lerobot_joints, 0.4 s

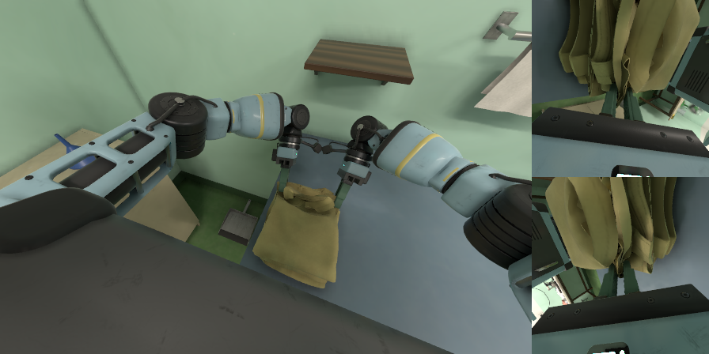R joints 104 9 -94 51 -62 106 -45, 491 -77 78, -67 10 -74, 74 2 -67, 12. L joints 110 10 -108 52 130 -101 -47, 490 85 76, -67 -11 -74, -74 -1 67, 13. Torso joints 424. Base. Head 20 52. Camera 176 26 525, 58 21 -78, 35 -94 0
{"right_j1.pos": 104.3, "right_j2.pos": 9.4, "right_j3.pos": -94.3, "right_j4.pos": 50.6, "right_j5.pos": -61.5, "right_j6.pos": 106.0, "right_j7.pos": -45.5, "right_grip.pos": 11, "left_j1.pos": 109.7, "left_j2.pos": 9.7, "left_j3.pos": -107.7, "left_j4.pos": 51.6, "left_j5.pos": 129.9, "left_j6.pos": -100.8, "left_j7.pos": -47.5, "left_grip.pos": 12, "t1.pos": 423.7, "forward.pos": 0.0, "left.pos": 0.0, "turn_left.pos": 0.0, "pan.pos": 20.2, "tilt.pos": 51.6}

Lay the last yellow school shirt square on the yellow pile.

{"right_j1.pos": 104.2, "right_j2.pos": 8.5, "right_j3.pos": -94.4, "right_j4.pos": 48.6, "right_j5.pos": -61.7, "right_j6.pos": 106.6, "right_j7.pos": -46.3, "right_grip.pos": 22, "left_j1.pos": 109.4, "left_j2.pos": 9.2, "left_j3.pos": -107.6, "left_j4.pos": 50.2, "left_j5.pos": 129.7, "left_j6.pos": -101.2, "left_j7.pos": -48.1, "left_grip.pos": 22, "t1.pos": 423.8, "forward.pos": 0.0, "left.pos": -0.1, "turn_left.pos": 0.0, "pan.pos": 20.1, "tilt.pos": 51.5}
